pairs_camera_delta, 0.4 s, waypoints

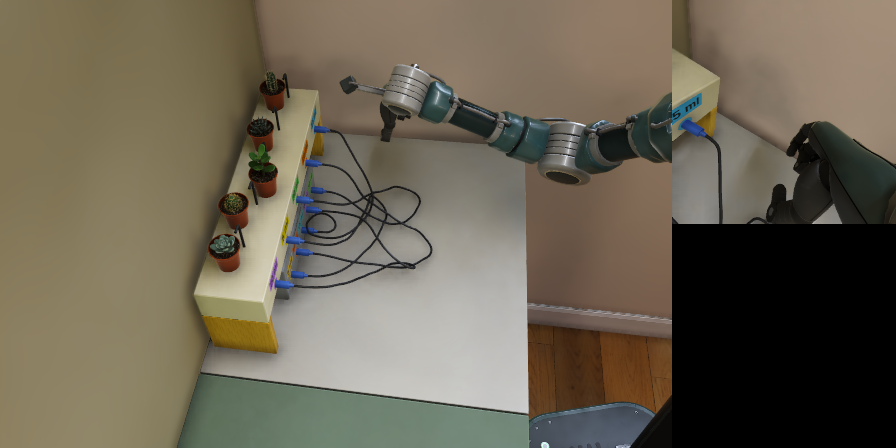R 102 -200 1388, -10 59 80, 14 -79 60, 24, tips 16 20 107, 16 74 108, 7 44 74, -10 40 66, -22 39 60. Base. Camera 1134, -5 -61 -79

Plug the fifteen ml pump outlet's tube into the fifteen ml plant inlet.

done
